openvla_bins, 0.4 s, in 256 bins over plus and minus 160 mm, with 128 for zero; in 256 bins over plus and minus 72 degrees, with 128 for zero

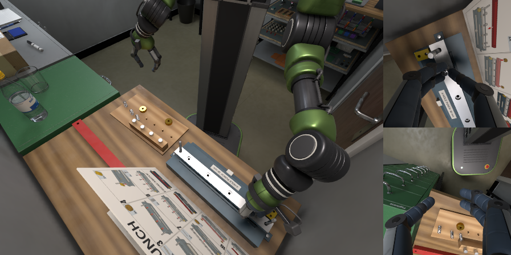R -188 -267 797, -2 57 82, 96 23 -14, 44, tips 0 -31 145, 12 30 147, -12 30 147. L 165 217 482, 5 65 76, -93 31 -20, 2, tips 0 10 145, 12 -8 147, -12 -10 147. Base. Camera 604, 2 -58 -82

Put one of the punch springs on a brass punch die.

128 128 128 128 128 128 90 128 128 128 128 128 128 128 128 128 128 131 127 137 128 129 1 128 128 128 128 128 128 128 128 128 128 128 128
